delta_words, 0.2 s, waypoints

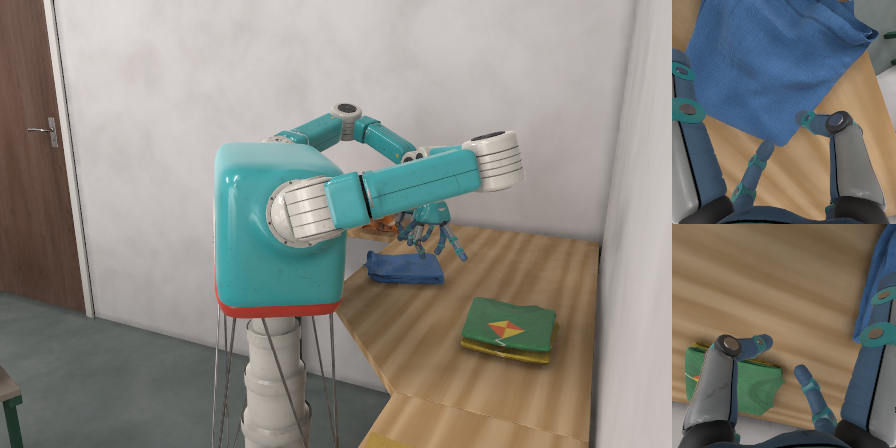R 221 422 1219, 1 100 -1, 77 0 63, 35, tips 0 -24 123, 97 0 108, 0 24 123, -96 0 108. L 225 475 1502, 0 100 0, -96 0 26, 35, tips 0 24 123, 96 0 108, 0 -24 123, -94 0 110. Base. Camera 564, 0 28 96, 100 0 0

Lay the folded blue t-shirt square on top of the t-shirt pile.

R right 6 down 4 away 10 cw 8 open 1t500500500i499500500m500500500r501500500 L right 6 away 8 cw 1t500499500i500500500m500501500r497500497 B500500500
